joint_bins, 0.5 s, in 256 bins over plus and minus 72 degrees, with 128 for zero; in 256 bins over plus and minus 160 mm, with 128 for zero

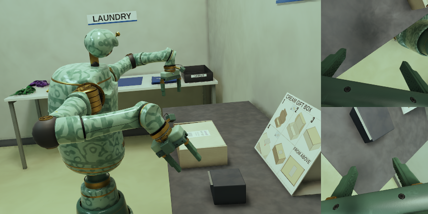R joints 102 104 -94 123 96 -69 -33, 419 -484 182, 57 0 -82, 80 -26 54, 71. L joints 119 71 -101 114 141 -118 33, 413 353 223, 0 0 -100, -77 -64 1, 110. Torso joints 334. Base. Camera 349 -1406 638, 0 96 -27, 100 -2 -8

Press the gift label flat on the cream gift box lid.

done
